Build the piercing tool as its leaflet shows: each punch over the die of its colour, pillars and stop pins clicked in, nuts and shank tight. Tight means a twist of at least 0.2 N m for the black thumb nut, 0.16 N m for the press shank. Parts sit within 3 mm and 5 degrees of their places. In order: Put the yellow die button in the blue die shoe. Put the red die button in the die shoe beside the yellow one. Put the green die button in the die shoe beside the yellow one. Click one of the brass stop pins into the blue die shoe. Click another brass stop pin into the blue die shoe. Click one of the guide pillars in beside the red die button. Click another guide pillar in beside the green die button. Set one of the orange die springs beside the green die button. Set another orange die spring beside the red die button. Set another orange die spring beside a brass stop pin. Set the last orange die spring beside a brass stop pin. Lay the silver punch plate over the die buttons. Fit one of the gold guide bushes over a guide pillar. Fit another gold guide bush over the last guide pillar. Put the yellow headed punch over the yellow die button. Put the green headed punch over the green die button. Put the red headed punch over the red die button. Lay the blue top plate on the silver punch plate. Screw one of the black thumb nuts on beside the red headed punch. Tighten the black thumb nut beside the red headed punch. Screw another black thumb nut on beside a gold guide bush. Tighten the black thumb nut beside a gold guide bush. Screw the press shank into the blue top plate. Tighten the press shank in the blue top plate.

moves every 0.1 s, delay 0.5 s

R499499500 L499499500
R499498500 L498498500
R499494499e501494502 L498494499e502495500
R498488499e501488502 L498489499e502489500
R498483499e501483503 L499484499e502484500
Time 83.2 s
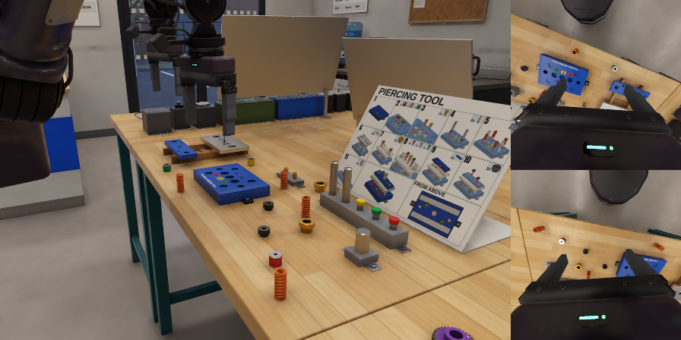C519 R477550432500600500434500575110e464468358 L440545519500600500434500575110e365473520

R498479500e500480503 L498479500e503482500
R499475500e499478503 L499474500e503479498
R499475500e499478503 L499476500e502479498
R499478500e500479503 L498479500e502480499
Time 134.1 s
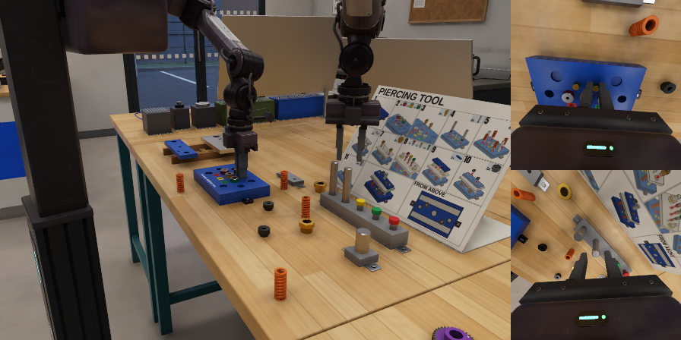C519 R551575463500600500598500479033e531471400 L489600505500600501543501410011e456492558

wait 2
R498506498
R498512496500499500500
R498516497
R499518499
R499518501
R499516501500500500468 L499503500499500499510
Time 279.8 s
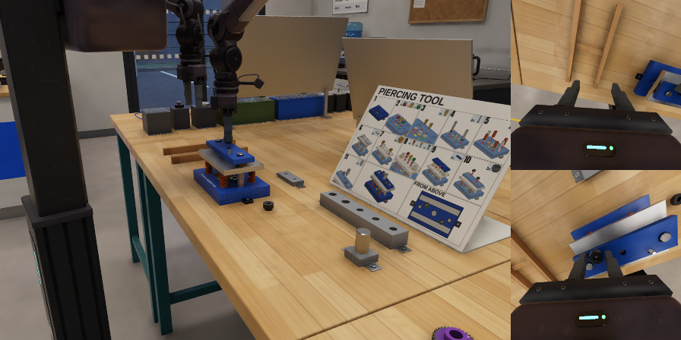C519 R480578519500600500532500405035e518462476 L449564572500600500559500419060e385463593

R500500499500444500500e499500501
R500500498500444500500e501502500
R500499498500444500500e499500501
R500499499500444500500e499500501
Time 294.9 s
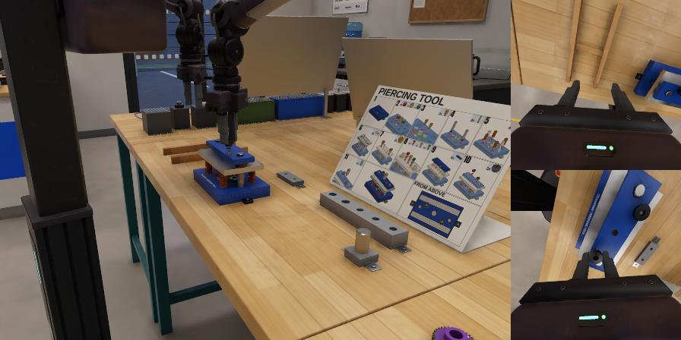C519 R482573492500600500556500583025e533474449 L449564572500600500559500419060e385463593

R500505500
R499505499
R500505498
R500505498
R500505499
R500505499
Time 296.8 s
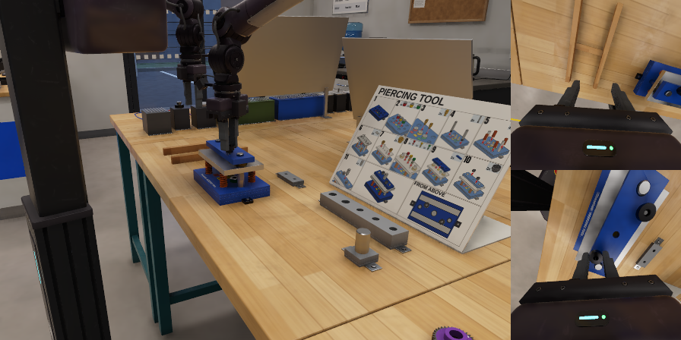C519 R482577492501600500567500575025e533478449 L449563572500600500559500419060e385463593

R500500499500519500500e500502499
R500500499501518500500
R500500499501518500500
R500500499500520500500
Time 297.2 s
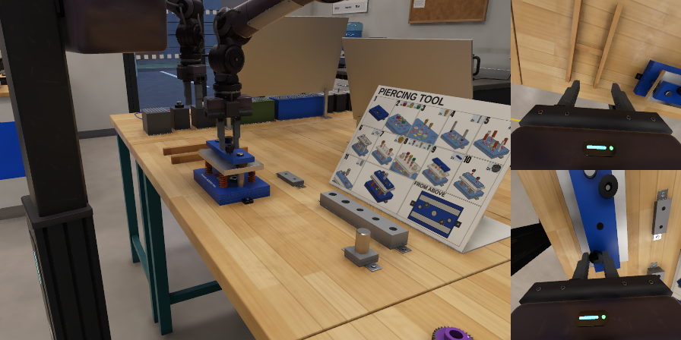C519 R482577492500600500599500511025e533480448 L449563572500600500559500419060e385463593

R500499499500499500500
hold
hold
hold
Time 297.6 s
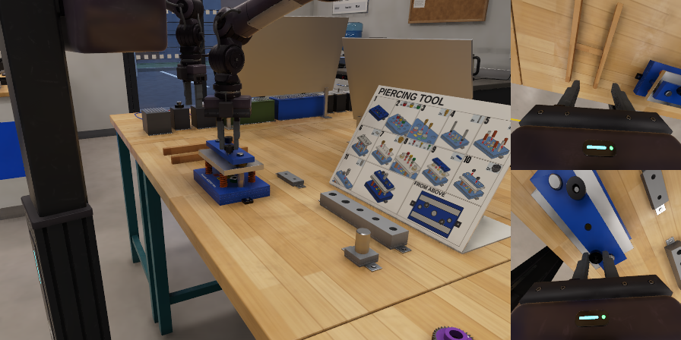C519 R482577492500600500599500486025e533481447 L449563572500600500559500419060e385463593

hold
R500499499500524500500e501495501
R500500499500548500500e500496502
R500500499501555500500e499502499
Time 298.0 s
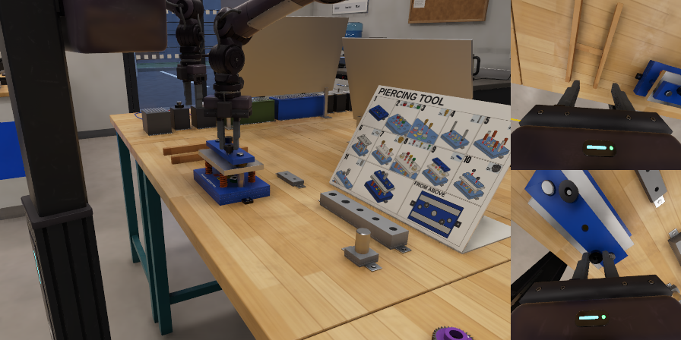C519 R482577493500600500599500483025e533481447 L449564572500600500559500419060e385463593

R500500499501556500500e500498500
R500500499500557500500
R500500499500556500500e501502498
R500500499501556500500e500498500
R500500499501556500500
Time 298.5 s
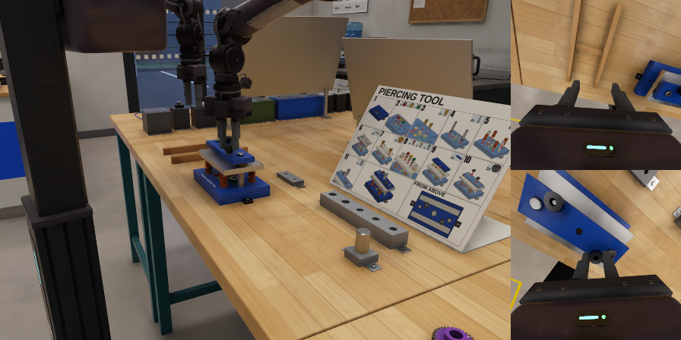C519 R482577492500600500574500433025e533480447 L449563572500600500559500419060e385463593

R500500499501557500500e499502499
R500500499501557500500e500496501
R500500499501556500500
R500500499501556500500e500498500
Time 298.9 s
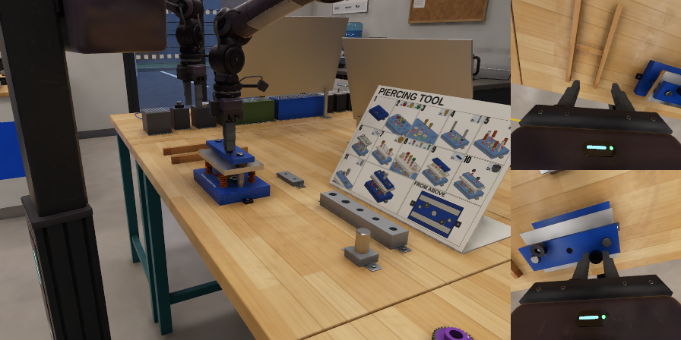C519 R482577492500600500508500400025e533480448 L449563572500600500559500419060e385463593

R500500499501557500500e500496501
R500500499500556500500
R500500499500556500500
R500500499501555500510
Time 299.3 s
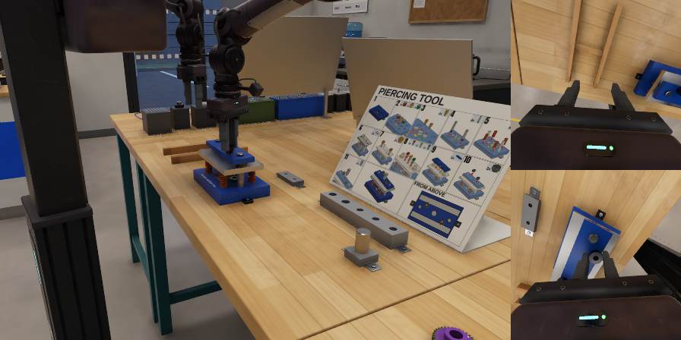C519 R482577492500600500430500429025e533481447 L449563572500600500559500419060e385463593

R500500499500546500500e499508497
R500500499500534500500e500497502
R500500499500519500500
hold
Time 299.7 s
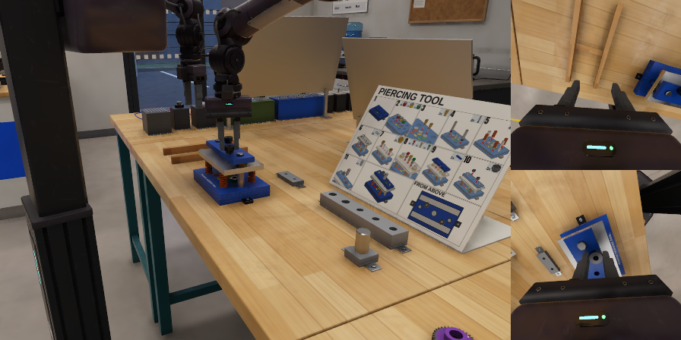C519 R482577492500600500400500506025e533482446 L449563572500600500559500419060e385463593

hold
hold
hold
hold
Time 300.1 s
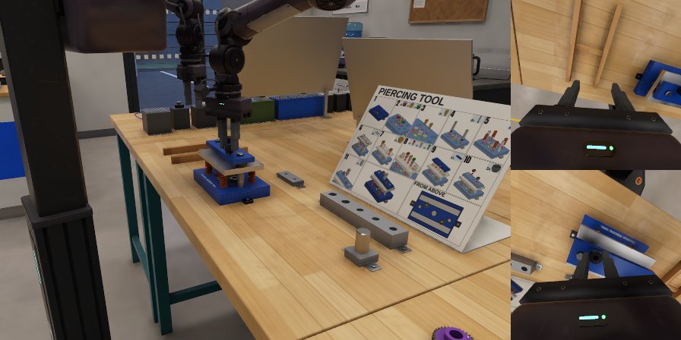C519 R482577492500600500422500563025e533483446 L449563572500600500559500419060e385463593

hold
R499499498
R499499498
R499499498
